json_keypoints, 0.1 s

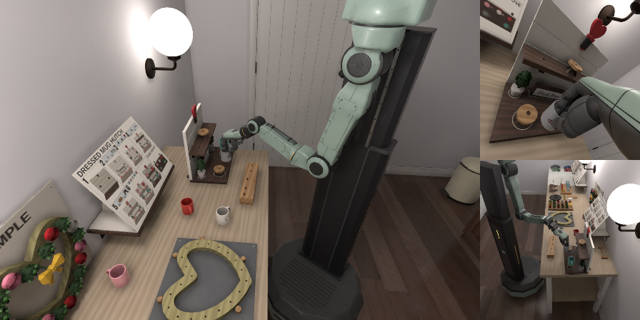R 103 -560 139, 0 -17 -99, 6 -98 17, 3, tips 20 45 148, 30 67 150, 8 67 150, -13 52 68. Base. Camera 913 240 896, -61 -54 -58, -66 75 -1
{"arm": {"points": [103.4, -539.5, 257.5, 102.7, -549.1, 137.4, 103.9, -571.2, 141.3], "thumb": [19.7, 45.0, 147.9], "index": [30.3, 66.8, 149.7], "middle": [7.6, 66.6, 150.1], "ring": [-13.3, 52.0, 67.8]}, "base": [0.0, 0.0, 0.000]}

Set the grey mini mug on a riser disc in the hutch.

{"arm": {"points": [126.0, -541.7, 260.9, 128.0, -551.5, 140.9, 132.3, -570.8, 144.2], "thumb": [20.9, 64.2, 140.8], "index": [29.0, 58.5, 146.5], "middle": [6.9, 56.1, 144.9], "ring": [-13.3, 51.4, 67.7]}}
